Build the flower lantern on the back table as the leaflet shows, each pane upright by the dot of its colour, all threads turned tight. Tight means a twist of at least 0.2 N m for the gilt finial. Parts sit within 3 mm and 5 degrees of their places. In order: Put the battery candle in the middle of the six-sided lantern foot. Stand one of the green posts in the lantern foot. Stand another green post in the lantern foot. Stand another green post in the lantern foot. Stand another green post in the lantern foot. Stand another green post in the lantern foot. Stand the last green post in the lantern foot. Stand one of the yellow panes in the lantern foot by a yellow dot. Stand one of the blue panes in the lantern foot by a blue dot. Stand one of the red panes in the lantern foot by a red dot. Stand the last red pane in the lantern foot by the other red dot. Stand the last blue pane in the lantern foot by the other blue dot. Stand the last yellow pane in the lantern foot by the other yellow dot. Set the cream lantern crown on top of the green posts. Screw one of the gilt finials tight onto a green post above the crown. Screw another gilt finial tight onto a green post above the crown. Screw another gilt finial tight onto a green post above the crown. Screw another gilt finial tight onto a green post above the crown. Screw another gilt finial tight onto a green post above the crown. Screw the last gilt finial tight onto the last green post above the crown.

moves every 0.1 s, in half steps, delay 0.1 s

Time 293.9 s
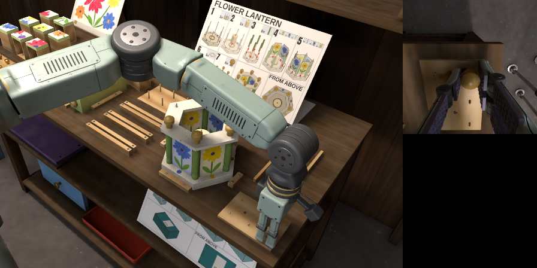C539 R545666374500600500439500421023e471587423

R500466500
R500436500500498500500
R500414500500492500500
R500392500500472500500
R500378500501450501500
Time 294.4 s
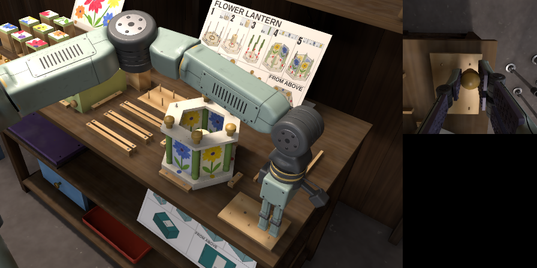C539 R545654374500600500441500419023e470581423

R497372503501438501500
R492380509499432501500e487452493
R472410537499422501500e469474528
R450440569499412501500e450484557
R439472587501408501500e435494573
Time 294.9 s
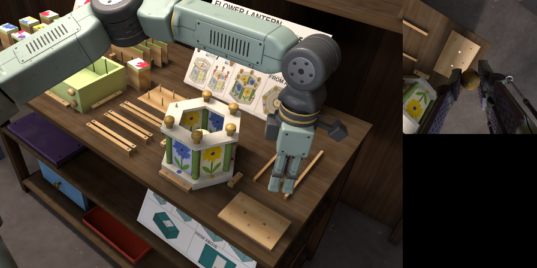C539 R543623377500600500495500400023e465567424

R434494589500408503500e434508575
R436504588500408503500e429502568
R437504583500408503500e432512562
R438502582500406503500e427506555
R440502583499406501500e421494547
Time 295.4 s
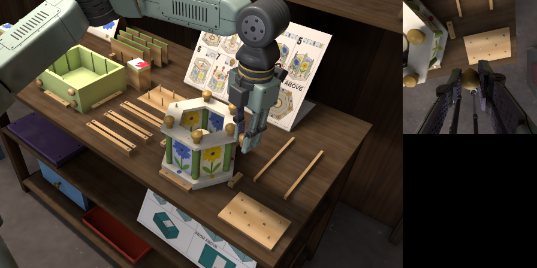C539 R526619400500600500571500430023e447567442

R441500582500408500500e424502544
R440502580501408501500e425512543
R438502582500408503500
R436500585499408501500
R434500586500410500500e416504526
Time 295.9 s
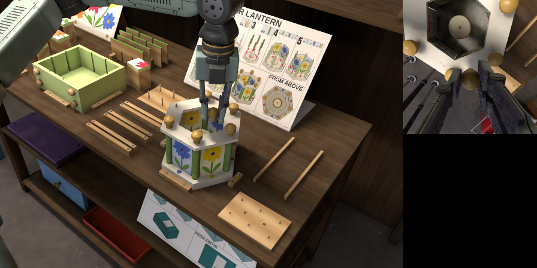C539 R510620422500600500600500508023e426567454

R433500591501410501500e416516526
R437502586500420503500e426506516
R442504577499430501500
R460512553500452500500
R479520529501470501500
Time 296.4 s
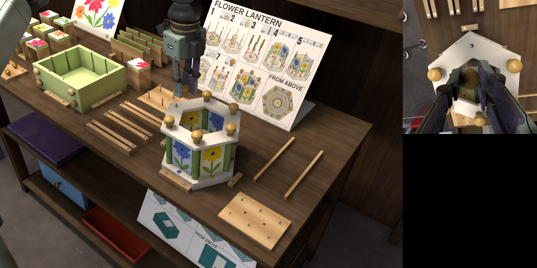C539 R493620444500600499566500575023e404567459

R492516512501486501500
hold
hold
hold
R497516500
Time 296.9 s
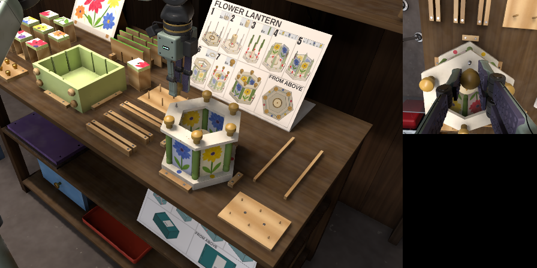C539 R490623448500600500555500584023e400567459

R493532502
R494538503
R497534500
R500526500
R500520500500508500500
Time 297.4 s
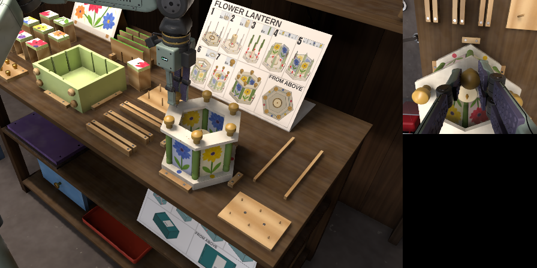C539 R489630448500600500555500583023e399570460

R500512500500548500500
R500504500500592500500
R500502500500616500500e500538511
R500502500500620500500
R501502499499622499500
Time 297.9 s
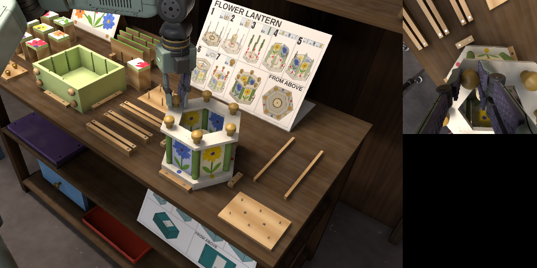C539 R489632448500600500595500532023e400576462

R501502499499620499500
R501502499499620499500
R501502499499622499500
R501502499499620499500
R501502499499620499500e503532506
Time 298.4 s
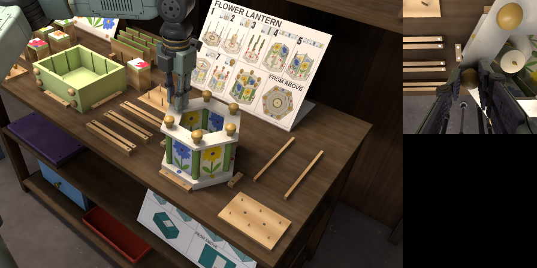C539 R489632448500600500570500429023e401582463

R500502497499618499500
R500502497499620499500e497498500
R500502497499618499500
R500502497500620500500
R499502499500620500500
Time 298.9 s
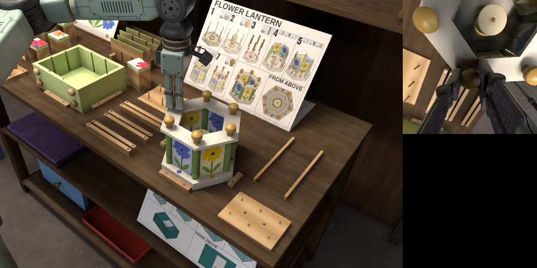C539 R489632448500600500480500402023e401585464

R499502499500618500500e500486497
R499502499500622500500
R499502499500620500500
R499502499500620500500
R499502499500620500500e499490499
